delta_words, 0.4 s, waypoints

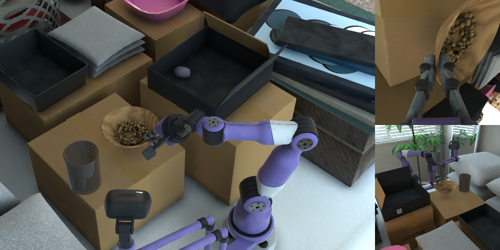R -62 1104 1022, -50 75 44, -65 -65 39, 5. Camera 1383, 2 72 70, 100 -3 0

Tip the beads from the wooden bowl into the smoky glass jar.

R left 25 up 73 near 41 tipnear 4 ccw 9 tipleft 2 close 5
